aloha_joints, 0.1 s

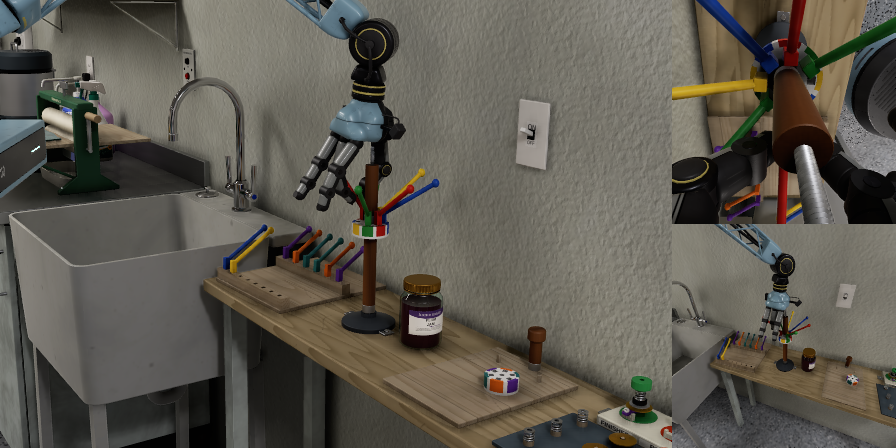R joints -43 51 -42 92 43 59 134, 738 207 245, -9 6 -99, -86 -51 5, 1, tips 0 -13 175, 30 94 176, 0 11 177, -30 105 172. Torso joints 605. Camera 578 -1424 612, 7 96 -25, 100 -7 1
[-0.749, 0.896, -0.739, 1.603, 0.752, 1.034, 2.339, 0.01, 0.000, -0.013, 0.175, 0.030, 0.094, 0.176, 0.000, 0.011, 0.177, -0.030, 0.105, 0.172, 0.605]

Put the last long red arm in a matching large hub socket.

[-0.743, 0.906, -0.735, 1.600, 0.755, 1.031, 2.336, 0.00, 0.000, 0.011, 0.162, 0.030, 0.095, 0.176, 0.000, -0.028, 0.154, -0.030, 0.107, 0.171, 0.604]
